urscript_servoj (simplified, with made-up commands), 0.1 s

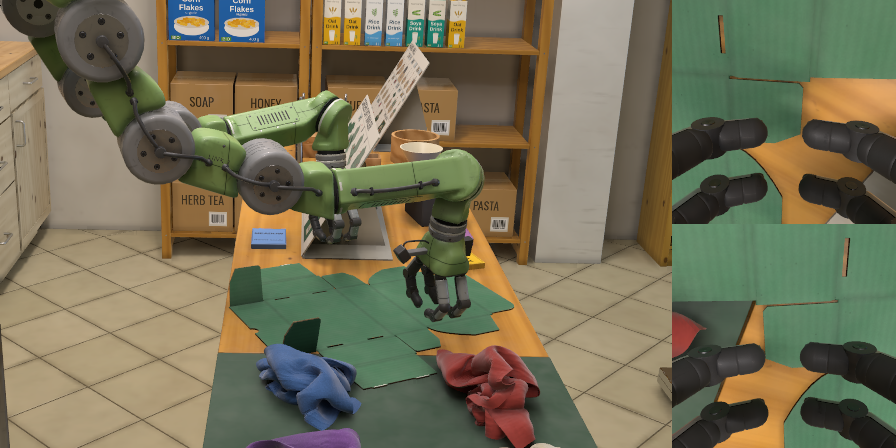R joints 11 25 33 36 150 117 41, 615 -259 910, 0 17 -98, 1 98 17, 18, tips 18 -17 131, 18 17 130, -18 17 130, -18 -18 130. L joints -6 30 16 54 148 121 56, 617 95 912, 0 -17 -99, 1 99 -17, 18, tips 18 17 131, 18 -17 131, -18 -17 131, -18 17 131. Torso joints 799. Base. Camera -272 -1541 1592, 45 83 -33, 88 -47 3
right: servoj([0.1937, 0.4450, 0.5705, 0.6203, 2.6257, 2.0477, 0.7091])
right: rq_move(218)
right: set_thumb([0.018, -0.017, 0.131])
right: set_index([0.018, 0.017, 0.130])
right: set_middle([-0.018, 0.017, 0.130])
right: set_ring([-0.018, -0.018, 0.130])
left: servoj([-0.1094, 0.5182, 0.2818, 0.9338, 2.5911, 2.1113, 0.9722])
left: rq_move(218)
left: set_thumb([0.018, 0.017, 0.131])
left: set_index([0.018, -0.017, 0.131])
left: set_middle([-0.018, -0.017, 0.131])
left: set_ring([-0.018, 0.017, 0.131])
set_torso([0.799])
set_base([0.000, 0.000, 0.0000])

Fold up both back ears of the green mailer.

right: servoj([0.1905, 0.4951, 0.4543, 0.5958, 2.6880, 1.9148, 0.7666])
right: set_thumb([0.018, -0.017, 0.130])
right: set_middle([-0.018, 0.018, 0.131])
left: servoj([-0.1129, 0.5656, 0.1912, 0.8694, 2.6632, 1.9624, 1.0395])
left: set_thumb([0.018, 0.017, 0.130])
set_base([0.000, 0.000, 0.0001])
